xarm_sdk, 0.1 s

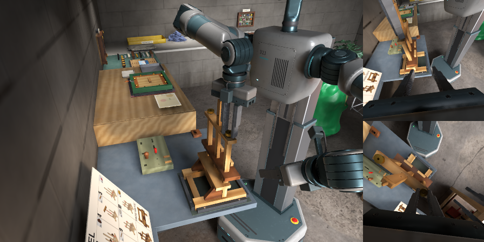R 550 165 326, 1 0 -100, -17 99 0, 26. L 532 334 267, -27 -70 -66, -94 35 0, 60. Base. Camera 1054 623 759, -49 -71 -50, -81 58 -3
right.set_servo_cartesian([549.8, 165.2, 326.4, -180.0, 0.3, -170.1])
right.set_gripper_position(175)
left.set_servo_cartesian([531.6, 334.3, 267.4, 179.6, -48.8, -110.1])
left.set_gripper_position(396)
base.move(0.0, 0.0, 0.0)

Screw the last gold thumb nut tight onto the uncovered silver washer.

right.set_servo_cartesian([550.0, 165.3, 327.4, -180.0, 0.6, -205.7])
right.set_gripper_position(2)
left.set_servo_cartesian([531.4, 334.5, 267.5, 179.6, -48.8, -110.1])
base.move(-0.1, -0.1, 0.0)
